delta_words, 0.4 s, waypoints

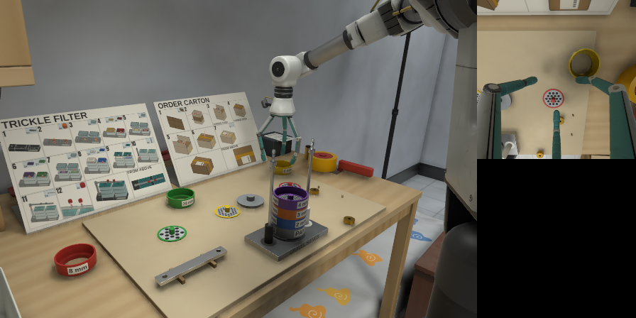R 147 382 1106, 0 100 -1, 98 0 20, 93, tips 0 -53 200, 46 26 200, -46 27 199. Base. Camera 1301, 1 33 94, 100 -2 0

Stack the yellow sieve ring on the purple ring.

R right 19 down 26 away 89 tipaway 1 open 1t500500500i500500500m500500500 B500500500
